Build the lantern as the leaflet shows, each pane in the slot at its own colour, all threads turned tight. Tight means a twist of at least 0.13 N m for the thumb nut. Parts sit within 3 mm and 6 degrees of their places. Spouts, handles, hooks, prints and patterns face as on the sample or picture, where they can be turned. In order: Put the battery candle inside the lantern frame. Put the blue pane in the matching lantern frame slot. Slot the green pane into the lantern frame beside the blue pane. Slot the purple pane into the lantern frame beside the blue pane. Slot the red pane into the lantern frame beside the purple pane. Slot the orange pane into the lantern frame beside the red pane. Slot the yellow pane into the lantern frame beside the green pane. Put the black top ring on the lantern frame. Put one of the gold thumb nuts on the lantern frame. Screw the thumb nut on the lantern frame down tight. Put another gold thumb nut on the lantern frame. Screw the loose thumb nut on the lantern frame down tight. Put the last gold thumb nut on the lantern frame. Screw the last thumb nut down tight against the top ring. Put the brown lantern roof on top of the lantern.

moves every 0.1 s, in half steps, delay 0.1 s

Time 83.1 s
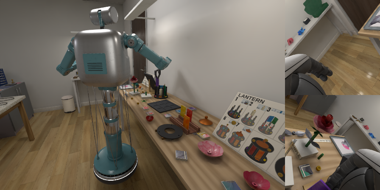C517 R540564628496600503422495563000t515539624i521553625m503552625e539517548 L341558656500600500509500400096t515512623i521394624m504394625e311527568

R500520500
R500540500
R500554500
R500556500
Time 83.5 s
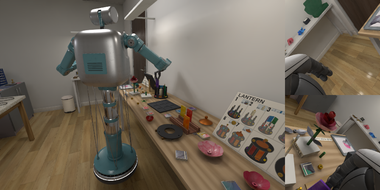C517 R540568628495600503422494563000t515539624i521553625m503552625e538518549 L341558656500600500509500400096t515512623i521394624m504394625e311527568

R500558500
R500558500
R500556502
R500552502
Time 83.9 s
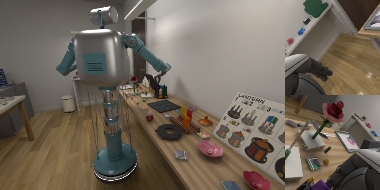C517 R540581628495600503422494563000t515539624i521553625m503552625e535522551 L341558656500600500509500400096t515512623i521394624m504394625e311527568

R500540500
R500526500
R498512500
R500504500
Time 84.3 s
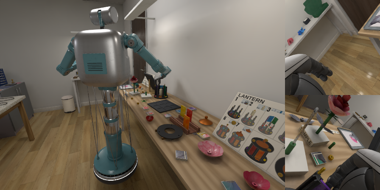C517 R540589628495600503422494563000t515539624i521553625m503551625e532523554 L341558656500600500509500400096t515512623i521394624m504394625e311527568

R500502500
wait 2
Rt499508498i500496499m501497499
R500504500t499500500i500499500m500499500
R500502500t500499500i500501500m500501500
Rt500499500i500502500m500502500
R500500500t500499500i500503500m500503500
R500494500t500498500i500503500m500503500
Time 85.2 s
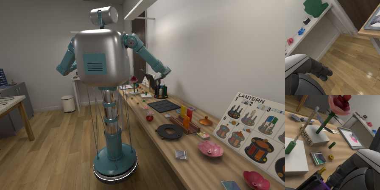C517 R540589628496600503422495563002t515536625i521554625m504553626e532524554 L341558656500600500509500400096t515512623i521394624m504394625e311527568

R500476500500500498500t500491500i500508500m500511500
R500454500497500496500t500486500i500513500m500515500
R500430500497500496500t500490500
R500418500497500496500t500496500
